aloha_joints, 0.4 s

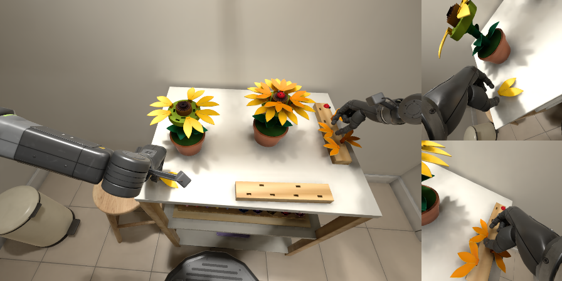R joints 109 62 -132 85 108 -23 17, 560 -372 870, 0 29 -96, 100 1 0, 17, tips 15 24 125, 15 69 126, 7 44 74, -10 41 66, -22 39 59. L joints 96 47 -124 139 30 -81 100, 361 184 843, 1 15 -99, -100 4 -1, 13, tips 15 -27 125, 15 -66 125, 7 -44 74, -10 -40 66, -21 -39 59. Torso joints 276. Base. Head 5 49. Camera 95 5 1358, 61 5 -79, 8 -100 -1
[1.683, 0.827, -2.158, 2.420, 0.516, -1.420, 1.751, 0.13, 0.015, -0.027, 0.125, 0.015, -0.066, 0.125, 0.007, -0.044, 0.074, -0.010, -0.040, 0.066, -0.021, -0.039, 0.059, 1.896, 1.082, -2.301, 1.476, 1.888, -0.404, 0.298, 0.17, 0.015, 0.024, 0.125, 0.015, 0.069, 0.126, 0.007, 0.044, 0.074, -0.010, 0.041, 0.066, -0.022, 0.039, 0.059, 0.276, 0.000, 0.000, 0.000, 0.082, 0.861]

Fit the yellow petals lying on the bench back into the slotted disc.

[1.690, 0.752, -2.146, 2.411, 0.569, -1.520, 1.742, 0.14, 0.015, -0.027, 0.125, 0.015, -0.066, 0.125, 0.007, -0.044, 0.074, -0.010, -0.041, 0.065, -0.021, -0.039, 0.059, 1.895, 1.082, -2.300, 1.476, 1.889, -0.404, 0.297, 0.17, 0.015, 0.024, 0.125, 0.015, 0.069, 0.126, 0.006, 0.043, 0.074, -0.010, 0.041, 0.066, -0.021, 0.039, 0.059, 0.276, 0.000, 0.000, 0.000, 0.082, 0.861]
